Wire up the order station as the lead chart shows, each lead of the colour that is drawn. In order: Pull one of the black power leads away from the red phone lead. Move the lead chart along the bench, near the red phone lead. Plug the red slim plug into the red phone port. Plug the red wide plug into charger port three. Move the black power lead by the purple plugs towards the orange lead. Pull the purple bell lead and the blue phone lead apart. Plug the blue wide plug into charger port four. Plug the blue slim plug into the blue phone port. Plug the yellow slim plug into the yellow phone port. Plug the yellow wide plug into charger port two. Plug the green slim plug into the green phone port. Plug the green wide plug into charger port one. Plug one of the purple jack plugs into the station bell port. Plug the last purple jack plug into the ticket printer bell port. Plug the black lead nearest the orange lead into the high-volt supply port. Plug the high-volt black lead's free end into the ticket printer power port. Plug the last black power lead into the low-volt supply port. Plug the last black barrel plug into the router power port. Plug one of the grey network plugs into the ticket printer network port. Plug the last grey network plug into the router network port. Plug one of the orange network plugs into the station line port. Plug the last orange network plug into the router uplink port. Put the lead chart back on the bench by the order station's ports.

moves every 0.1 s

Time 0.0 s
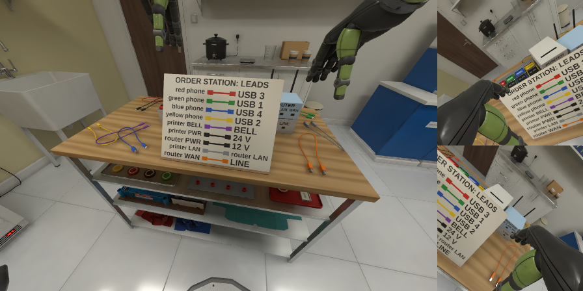C538 R555522334501600500506500600096t515488623i521606624m504606625r487607622l472604602e607510269 L471504350500600501494501400096t515512623i521394624m504394625r487393622l472396602e417497287 E504539

R499499499 L499499499
R499497499 L499498499
R500494499e500495500 L500494498e500495500
R500489498e501490499 L500489498e500490500
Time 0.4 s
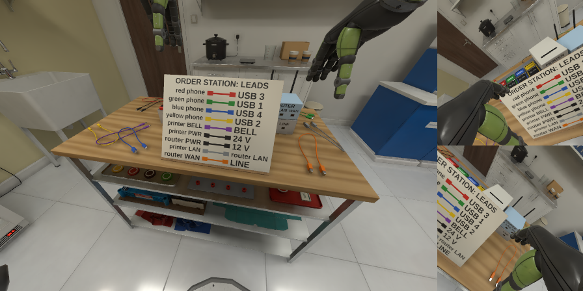C538 R556522334501600500506500600096t515488623i521606624m504606625r487607622l472604602e607510269 L471504350500600500494500400096t515512623i521394624m504394625r487393622l472396602e417498287 E504539

R500484498e501485500 L500484498e499485500
R499481498e500481500 L499481499e499481500
R499477499e499478500 L499476499e501478500
R499473499e498477500 L499473499e503477500
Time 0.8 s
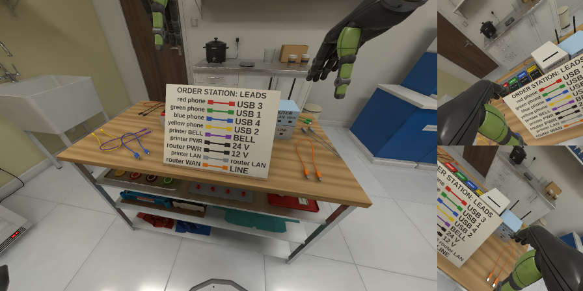C538 R555521334501600500506500600096t515488623i521606624m504606625r487607622l472604602e607510269 L471503350500600500494500400096t515512623i521394624m504394625r487393622l472396602e418498287 E504539

R499473499e498478501 L500474499e503478500
R500477499e500479500 L500477498e501479500
R500479499e500480500 L499479498e499480500
R499479499e500480500 L499479499e500480500
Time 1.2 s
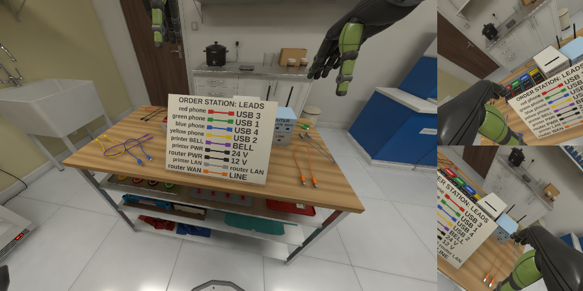C538 R556520333501600500506500600096t515488623i521606624m504606625r487607622l472604602e607510269 L471502350500600500494500400096t515512623i521394624m504394625r487393622l472396602e418498287 E504539

R499480499e500481500 L499480499e500480500
R499479499e500480500 L499479499e500480500
R500479498e500480500 L499479499e500480500
R500478498e500480500 L500478499e501480500
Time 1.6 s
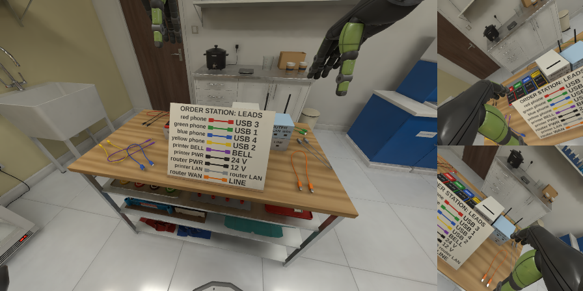C538 R556520333501600500506500600096t515488623i521606624m504606625r487607622l472604602e607510269 L471502350500600500494500400096t515512623i521394624m504394625r487393622l472396602e418498286 E504539

R499479499e500480500 L500479498e500480500
R499478499e500479501 L499478498e500480500
R499479499e500480501 L499479499e499480501
R499479499e500480500 L499479499e499480501
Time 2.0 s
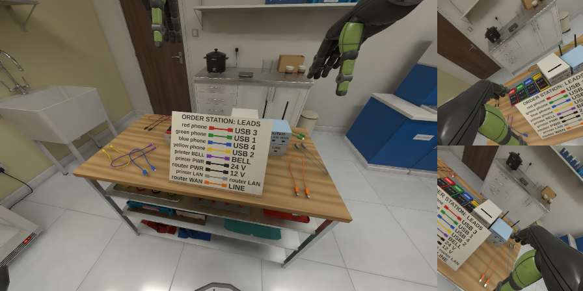C538 R555520333501600500506500600096t515488623i521606624m504606625r487607622l472604602e607510269 L471502350500600500494500400096t515512623i521394624m504394625r487393622l472396602e418498286 E504539

R499479499e500479500 L499479499e500479500
R500478498e500480500 L499479498e500479500
R500477498e500480500 L500477498e501479500
R500479499e500480500 L500478498e500480501
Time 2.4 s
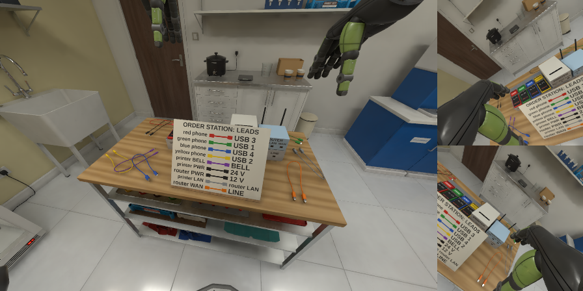C538 R556520333501600500506500600096t515488623i521606624m504606625r487607622l472604602e607510269 L471502350500600500494500400096t515512623i521394624m504394625r487393622l472396602e418498286 E504539

R499479499e500479500 L500478499e500480501
R499479499e500479501 L499479499e500480501
R499478499e500480501 L499479499e500480500
R499480498e500481500 L499481499e499480500
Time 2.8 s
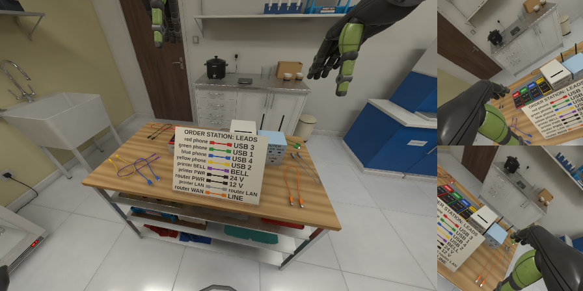C538 R555520333501600500506500600096t515488623i521606624m504606625r487607622l472604602e607510269 L471502350500600500494500400096t515512623i521394624m504394625r487393622l472396602e418498286 E504539

R499483498e502482500 L499483498e497482501
R500488498e502486500 L499488498e497486501
R500494499e501493500 L499494499e499493501
hold
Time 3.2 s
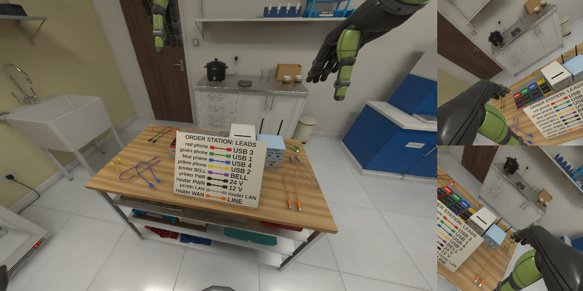C538 R556522333501600500506500600096t515488623i521606624m504606625r487607622l472604602e608510269 L471504350500600500494500400096t515512623i521394624m504394625r487393622l472396602e417497286 E504539

R499498498
hold
hold
hold
Lm500501500
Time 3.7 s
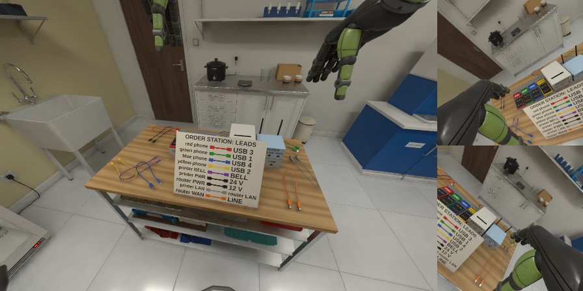C538 R555522333501600500506500600096t515488623i521606624m504606625r487607622l472604602e607509269 L471504350500600500494500400096t515512623i521394624m504394625r487393622l472396602e417497286 E504539

Li498500500m500515500r500508501l500501501
Li496500500m500547485r500538496l502520507
Li495500500m501555465r502563471l505552498
Lm502541453r502553450l507562471
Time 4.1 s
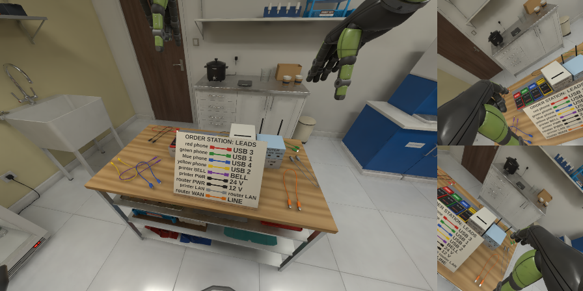C538 R555522333501600500506500600096t515488623i521606624m504606625r487607622l472604602e607509269 L471504350500600500494500400076t515512623i517395624m505447600r488448605l475435607e417497286 E504539

Li498500500m502517465r502525452l505540452
Lr501504474l502513464
Ll500500483
Lr500500498
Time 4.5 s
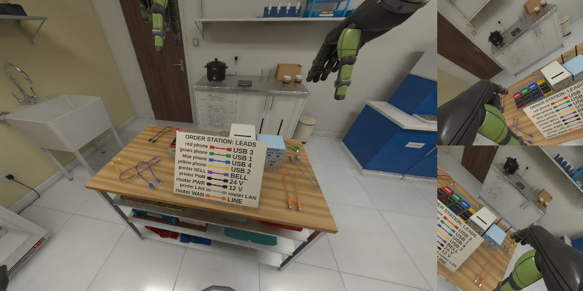C538 R555522333501600500506500600096t515488623i521606624m504606625r487607622l472604602e607509269 L471504350500600500494500400071t515512623i515395624m506457575r490460568l478462562e417497286 E504539

Rm500499500 Lm500500499r500500498l500499497
Ri498500500m500485500r500492501l500499501
Ri496500500m500453485r500462496l502480507
Ri495500500m501445465r502437471l505448498
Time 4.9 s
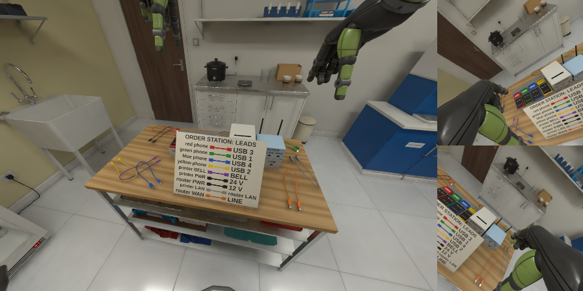C538 R555522333501600500506500600085t515488623i518605624m504572618r487580621l473591608e607509269 L471504350500600500494500400072t515512623i515394624m506457574r490460566l478461560e417497286 E504539

Rm502459453r502447450l507438471 Ll501500500
Ri498500500m502483465r502475452l505460452
Rl502487464
Rm501499495r501500492l500500483
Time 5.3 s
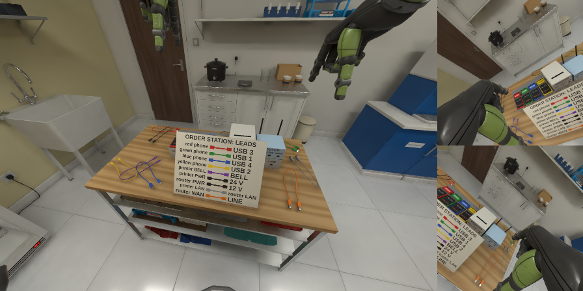C538 R555522333501600500506500600072t515488623i515605624m506544575r490540568l478538564e607509269 L471504350500600500494500400072t515512623i515394624m506457574r490460566l479461560e417497286 E504539

Rr501500498
R499499499m500500499r500500498l500501497
R497499499500500501500l501501499
R494501499500500504500
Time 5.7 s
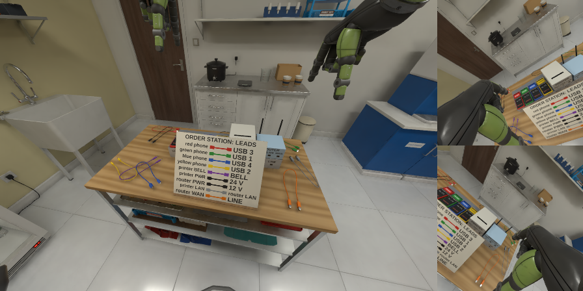C538 R555522333499600500506500600072t515488623i515606624m506544574r490540566l479539560e607509269 L471504350500600500494500400072t515512623i515394624m506457574r490460566l479461560e417497286 E504539

R491502500500500507500
R488502500500501509500
R485503500500501511500e503510506
R481504499499501515500e504513508
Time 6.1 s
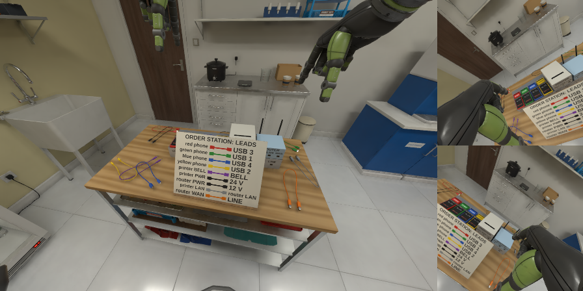C538 R548524334484599499507502600072t515488623i515606624m506544574r490540566l479539560e608512270 L471504350500600500494500400072t515512623i515394624m506457574r490460566l479461560e417497286 E504539

R479504499498502518500e505514507
R477502498498502520500e505515507
R475501496496503523500e506517506
R473499495494503526500e506518506
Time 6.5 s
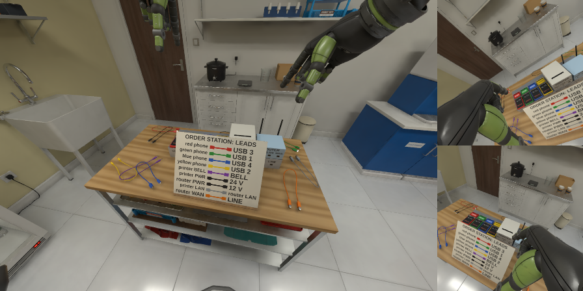C538 R537525333454589496509510599072t515488623i515606624m506544574r490540566l479539560e611518273 L471504350500600500494500400072t515512623i515394624m506457574r490460566l479461560e417497286 E504539

R474496493493504528500e507521506
R475492491491505530500e508524506
R477489490488505532500e508525505
R480485489485505534500e508525503
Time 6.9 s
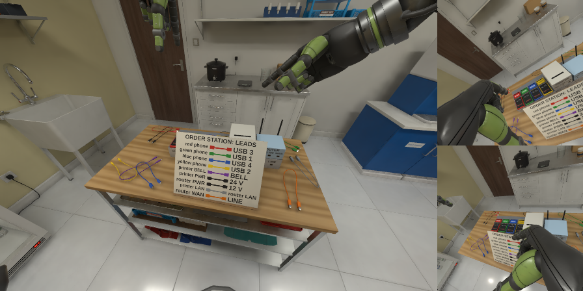C538 R525520329419557489508529595072t515488623i515606624m506544574r490540566l479539560e614528275 L471504350500600500494500400072t515512623i515394624m506457574r490460566l479461560e417497286 E504539

R484482488482506536500e509526500
R488478488480506537500e509527499
R494475487477505538500e509530498
R501473488474504539500e509531496
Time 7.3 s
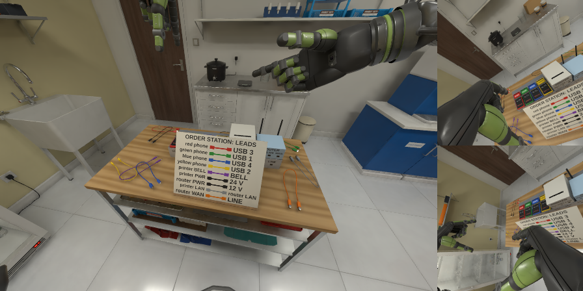C538 R520508324401501488491558581072t515488623i515606624m506544574r490540566l479539560e618539275 L471504350500600500494500400072t515512623i515394624m506457574r490460566l479461560e417497286 E504539

R507473489472503539500e509529493
R513472490470502539500e509529491
R519473490468500539500e508528490
R524474491466498539500e507528487 L499499498
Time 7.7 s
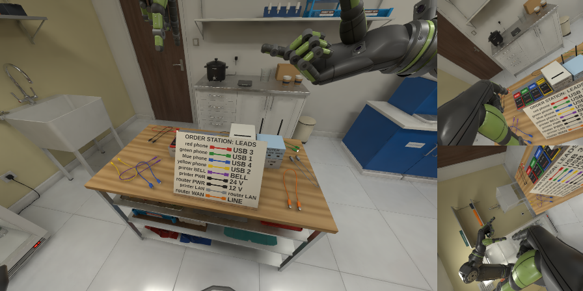C538 R527494321418443505452573549072t515488623i515606624m506544574r490540566l479539560e622551271 L471504350500600500494500400072t515512623i515394624m506457574r490460566l479461560e417497286 E504539

R527477492465495540500e507527486
R529480493464491542500e506526485
R529484495463487543500e503526488
R528489500462482545500
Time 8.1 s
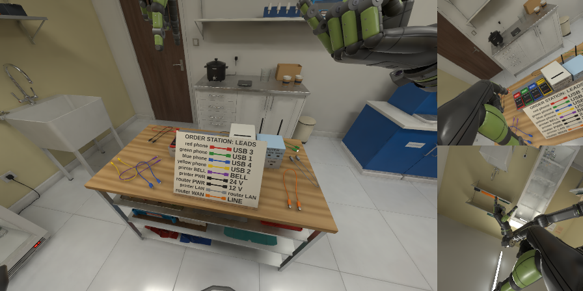C538 R542485320462416539410543503072t515488623i515606624m506544574r490540566l479539560e625562264 L471503350500600500494500400072t515512623i515394624m506457574r490460566l479461560e417497286 E504539

R528497508461478547500
R530507517459477549500
R532519524457478549500
R532531528456480549500
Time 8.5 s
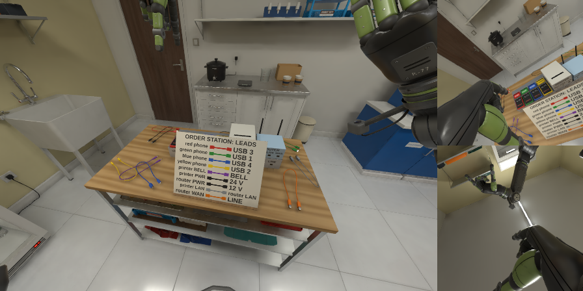C538 R557491330497442582413462470072t515488623i515606624m506544574r490540566l479539560e623576261 L471504350500600500494500400072t515512623i515394624m506457574r490460566l479461560e417497286 E504539

R530544529456482548500e490535491
R526556527455483547500e489536488
R520566523455484545500
R514573516456487543500
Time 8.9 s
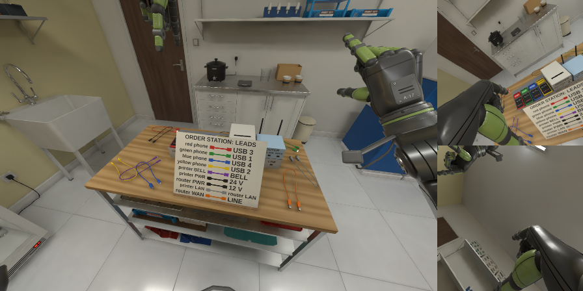C538 R568520342492506600466406503072t515488623i515606624m506544574r490540566l479539560e619590255 L471504350500600500494500400072t515512623i515394624m506457574r490460566l479461560e417497286 E504539

R510577507457491540500e490529479
R509575499460495534500e490525477
R511570492464500526500e493518474
R516563487468504519500e497511473
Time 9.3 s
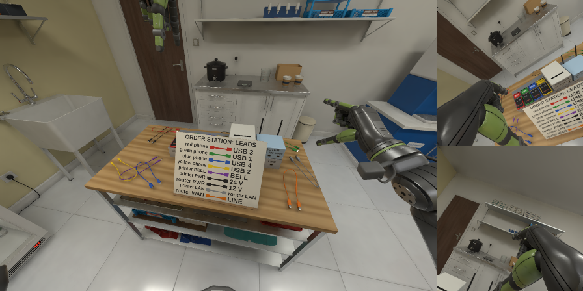C538 R572554341474552581509418556072t515488623i515606624m506544574r490540566l479539560e616600244 L471504350500600500494500400072t515512623i515394624m506457574r490460566l479461560e417497286 E504539

R521558483471507513500e499507472
R524552480474508508500e500503473
R523547477476509505500e501500474
R521543474478509503500e501499475
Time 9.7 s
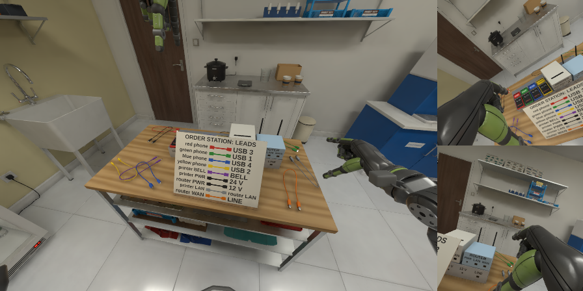C538 R583578331475576560527447580072t515488623i515606624m506544574r490540566l479539560e615603231 L471504350500600500494500400072t515512623i515394624m506457574r490460566l479461560e417497286 E504539

R519538473479508503500
R516534472480507503500
R513530471482506502500
R511527471483506501500e502493481
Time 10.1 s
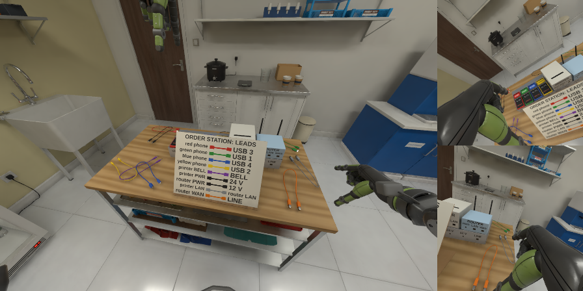C538 R590593319476589539538472588072t515488623i515606624m506544574r490540566l479539560e614603221 L471504350500600500494500400072t515512623i515394624m506457574r490460566l479461560e417497286 E504539

R510522473484505501500e503491483
R509518475486504501500e502492486
R507515477488504501500e501494487
R506513479490504501500e501495489
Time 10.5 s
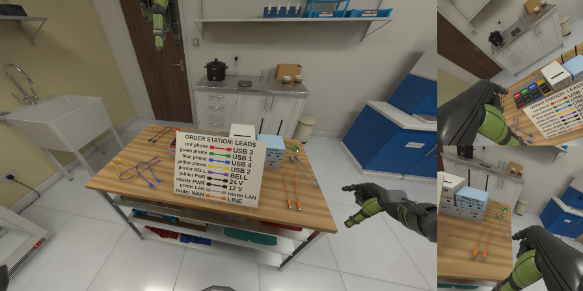C538 R594602308477595522544490589072t515488623i515606624m506544574r490540566l479539560e615600214 L471504350500600500494500400072t515512623i515394624m506457574r490460566l479461560e417497287 E504539

R504510482491503500500
R503507485493502500500
R502504489495501500500
R501503492496501500500
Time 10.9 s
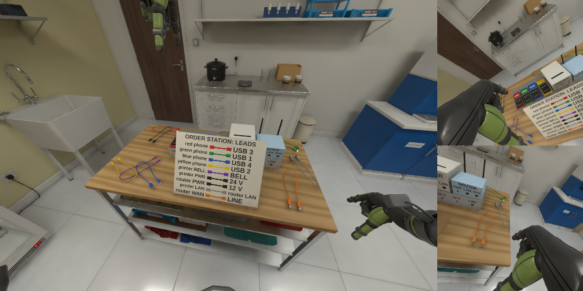C538 R596605302477596513547499588072t515488623i515606624m506544574r490540566l479539560e615599211 L471504350500600500494500400072t515512623i515394624m506457574r490460566l479461560e417497287 E504539

hold
R499499498
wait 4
R498498499
R498497498
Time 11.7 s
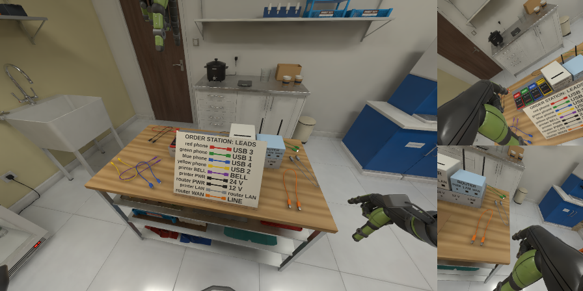C538 R596605301477597512547500588072t515488623i515606624m506544574r490540566l479539560e615599210 L471504350500600500494500400072t515512623i515394624m506457574r490460566l479461560e417497287 E504539

hold
hold
hold
L493508495500499498500t500491502i500508502
L487518491499497496500t500488501i500511501
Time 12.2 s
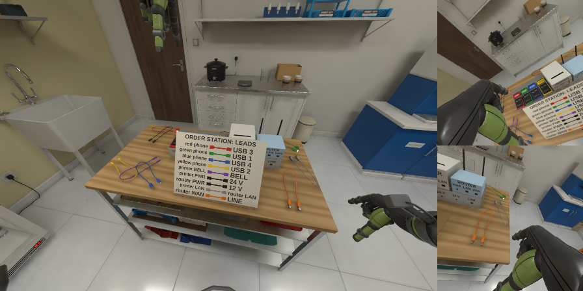C538 R596605301477597512547500588072t515488623i515606624m506544574r490540566l479539560e615599210 L470505350501600500495501400069t515510624i515397624m506457574r490460566l479461560e415498286 E504539

L479528488499496495500t500488501i500513501
L475536486499495493500t500491498i500511494
L473541484498494492500t500490492i500512486e456525488
L472542482498494493500t500488484i500512483e458526484
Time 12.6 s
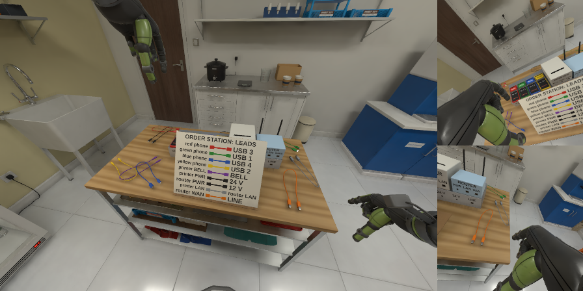C538 R596605301477597512547500588072t515488623i515606624m506544574r490540566l479539560e615599210 L461520344511599499502499400043t515494622i516416619m506457574r490460566l479461560e398507283 E504539

L472543481498493493500t501490484i501510488e460529483
L472544482499493493500t501489489i501511495e463532481
L473542482500493494500t501488496i501510499e466533479
L473543482500493495500t501489499i501507500e470533477
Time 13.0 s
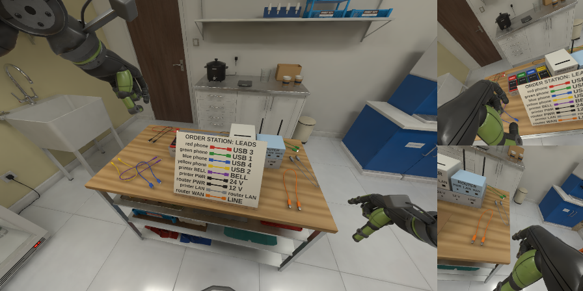C538 R596605301477597512547500588072t515488623i515606624m506544574r490540566l479539560e615599210 L450540337521598500512497401021t517480607i517430607m506457574r490460566l479461560e381521274 E504539

L473543482500493496500t501491500i501505500e472533474
L474543482500493496500t500499500i500502500e475534472
L474542482500493497500t500497498i502509497m500500498r500500498l500500498
L473543482500493498500t500501500i500502500m499500500r500500501l500500499
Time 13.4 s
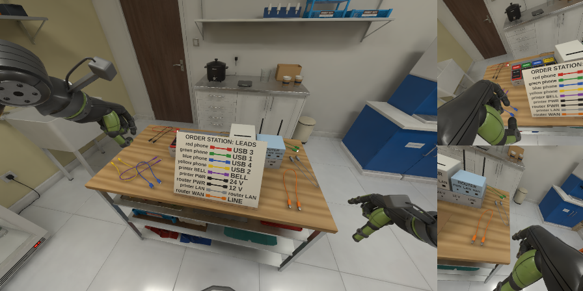C538 R596605301477597512547500588072t515488623i515606624m506544574r490540566l479539560e615599211 L438559329527596503523497403011t517473606i518436607m506457574r490460566l479461559e370536262 E504539

L474543482501494498500t500498500m500500501r500500501l500500501
L475543482501495499500t501493498i501505498m500500499r500500499l500500499
L474543482501495500500t500499500i499499501m500500501r500499500l500500501
L474543483501495501500i499498501r500499500
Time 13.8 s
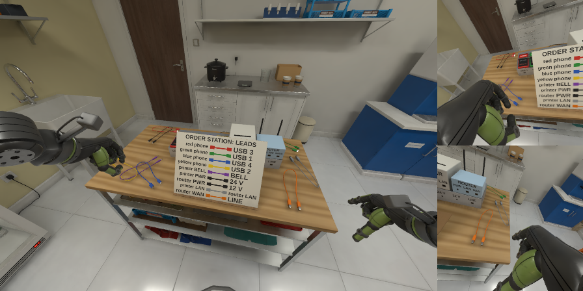C538 R596605301477597512547500588072t515488623i515606624m506544574r490540566l479539560e615599211 L427578322528596507531498405004t518468605i519440606m506457573r490460565l478461559e365552245 E504539

L475543483501496501500m500500501r500500501
L476542483500497501500e502528456
L477539484500498502500e506524461
L480534487500498502500e507518467
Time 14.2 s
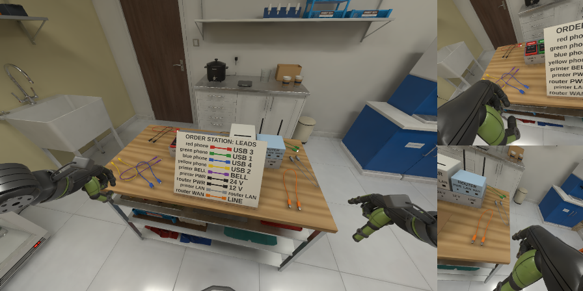C538 R596605301477597512547500588072t515488623i515606624m506544574r490540566l479539560e615599211 L416597315526596509536499407009t517471606i518436608m506457574r490460566l478461560e366564227 E504539

L485526490500499502500e506510474
L490517493
L495509496500499501500
hold
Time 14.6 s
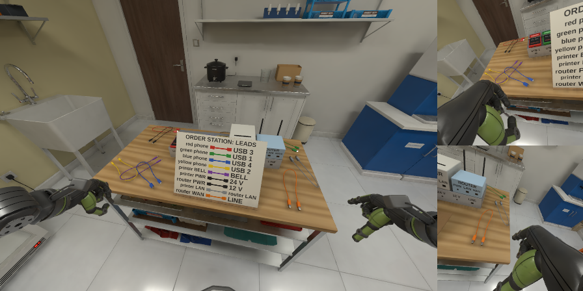C538 R596605301477597513547500588072t515488623i515606624m506544574r490540566l479539560e615599211 L411605312524596510537500407009t517471606i518436608m506457574r490460566l478461560e368567218 E504539

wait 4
L500499501
hold
hold
hold
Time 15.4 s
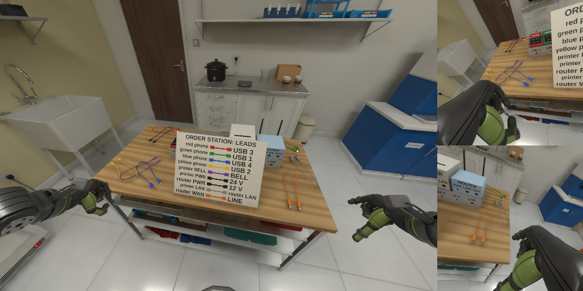C538 R596605301477597513547500588072t515488623i515606624m506544574r490540566l479539560e615599211 L411605312524597510537500407009t517471606i518436608m506457574r490460566l478461560e368567219 E504539

B500501500
B501505500
B502510499
L498500501 B503515498
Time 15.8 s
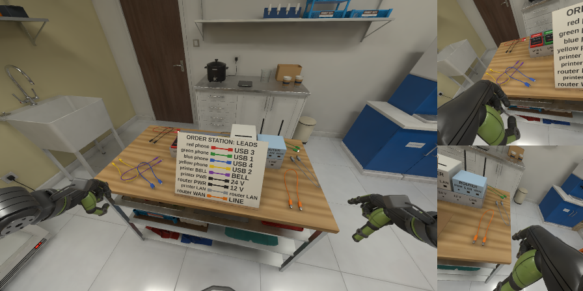C538 R596606301477596513547500588072t515488623i515606624m506544574r490540566l479539560e615599211 L411605312524597510537501407009t517471606i518436608m506457574r490460566l478461560e368567219 E504539

B504520498
B505525498
B506530498
B507535497
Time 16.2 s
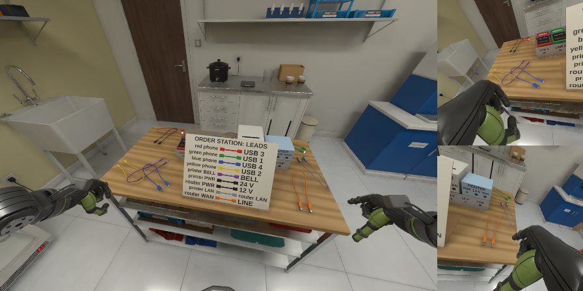C538 R596605301477597513547500588072t515488623i515606624m506544574r490540566l479539560e616599211 L411605312524597510537500407009t517471606i518436608m506457574r490460566l478461560e369567218 E504539

B507539496
B508543496
B509547496
B510551496
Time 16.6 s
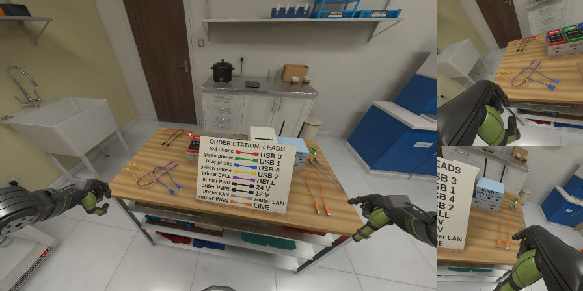C538 R596605301477597513547500588072t515488623i515606624m506544574r490540566l479539560e617599210 L411605312524597510537500407009t517471606i518436608m506457574r490460566l478461560e370567218 E504539

B510554495
B511557495
B512560495
B512562495
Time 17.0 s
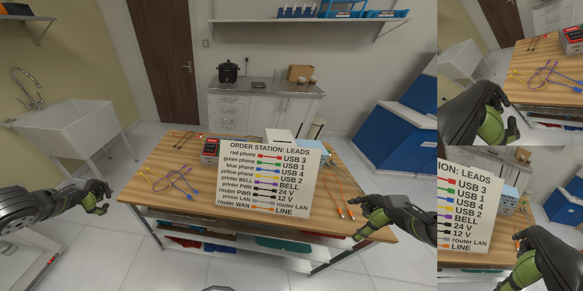C538 R596605301477597513547500588072t515488623i515606624m506544574r490540566l479539560e618599210 L411605312524597510537500407009t517471606i518436608m506457574r490460566l478461560e371567218 E504539

B512564494
B512565494
B513566494
B513567494
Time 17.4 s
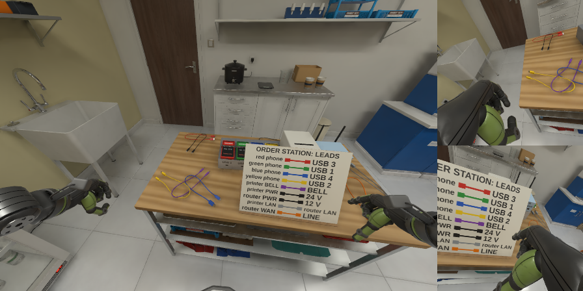C538 R596605301477597513547500588072t515488623i515606624m506544574r490540566l479539560e619599210 L411605312524597510537500407009t517471606i518436608m506457574r490460566l478461560e372567218 E504539

B513568494
B513569494
B514568494
B513566495
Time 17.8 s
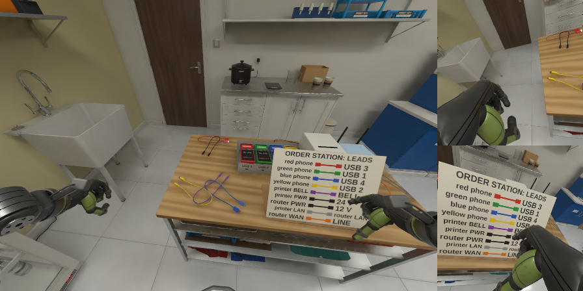C538 R596605301477597513547500588072t515488623i515606624m506544574r490540566l479539560e619599210 L411605312524597510537500407009t517471606i518436608m506457574r490460566l478461560e372567218 E504539

B513565495
B512563494
B512561494
B511559495
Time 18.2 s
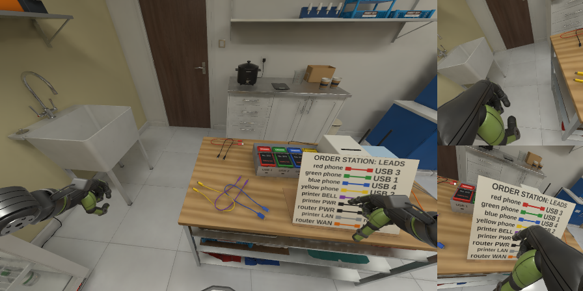C538 R596605301477597513547500588072t515488623i515606624m506544574r490540566l479539560e619599210 L411605312524597510537500407009t517471606i518436608m506457574r490460566l478461560e372567218 E504539

B511557496
B510553495
B510550495
B509546496
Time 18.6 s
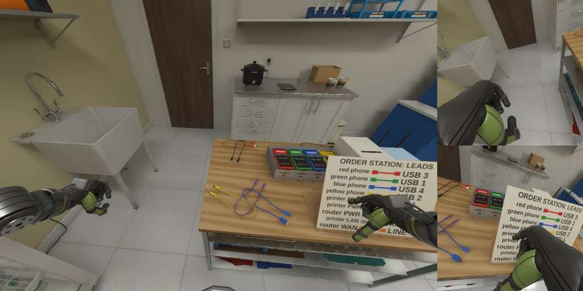C538 R596605301477597513547500588072t515488623i515606624m506544574r490540566l479539560e618599210 L411605312524597510537500407009t517471606i518436608m506457574r490460566l478461560e371567218 E504539

B508543497
B507538497
B506533497
B506529497
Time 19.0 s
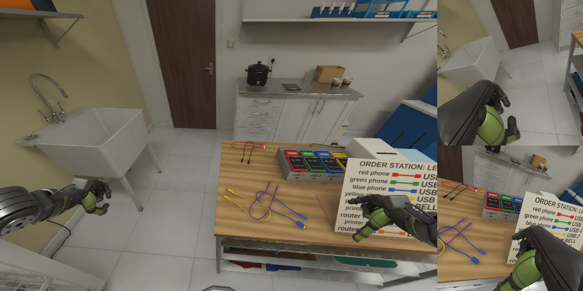C538 R596605301477597512547500588072t515488623i515606624m506544574r490540566l479539560e617599210 L412605312524597510537500407009t517471606i518436608m506457574r490460566l478461560e370567218 E504539

B505524498
B504519498
B503514499
B502509499
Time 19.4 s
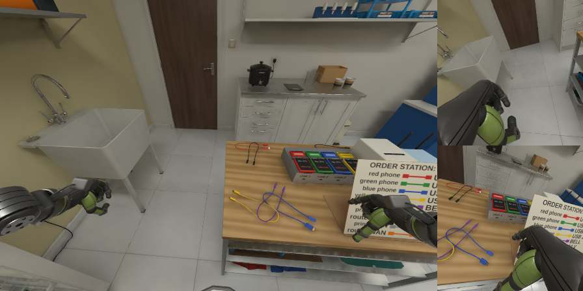C538 R597605301477597512547500588072t515488623i515606624m506544574r490540566l479539560e616599210 L412605312524597510537500407009t517471606i518436608m506457574r490460566l478461560e369567218 E504539

hold
B500502497
B500505491
B500510484
